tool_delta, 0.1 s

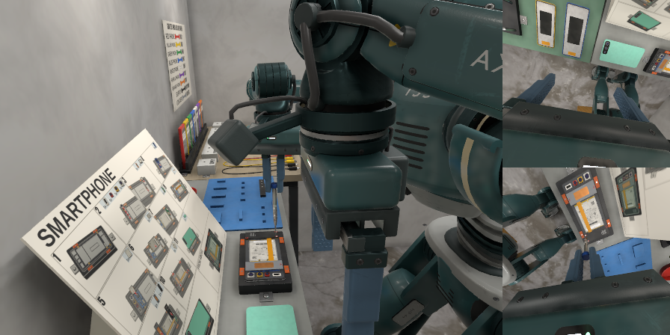R 33 281 641, 0 100 0, -99 0 17, 13. L 65 198 247, 0 100 0, -1 0 100, 110. Base. Camera 1248, -2 35 94, 100 5 0

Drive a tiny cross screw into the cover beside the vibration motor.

R499498501500500500487 L500500500 B500500500
